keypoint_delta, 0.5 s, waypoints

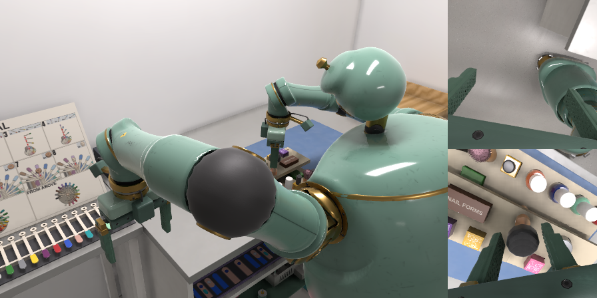R 151 618 969, -1 100 0, -19 0 -98, 47. L -161 528 541, 0 100 0, 75 0 66, 110. Base. Camera 745, 0 52 86, 100 0 0

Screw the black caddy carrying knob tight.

R500499500492501461508500539 L500500499500501501500501501 B500500500
